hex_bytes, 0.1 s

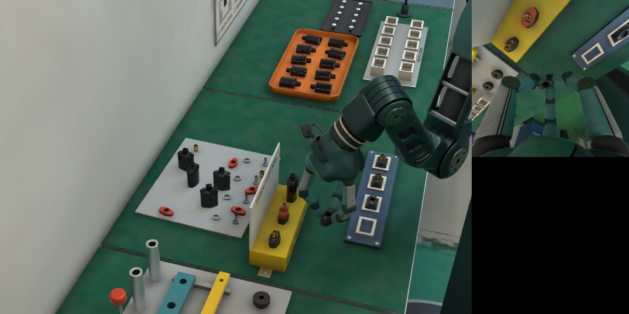R 167 858 945, -1 100 -3, 100 1 -2, 16, tips 0 -17 152, 12 7 151, -15 9 152. Base. Camera 979, 0 62 79, 100 0 0

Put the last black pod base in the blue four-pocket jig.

8A78D3879800807771FE8800800800800800800800800800800800800
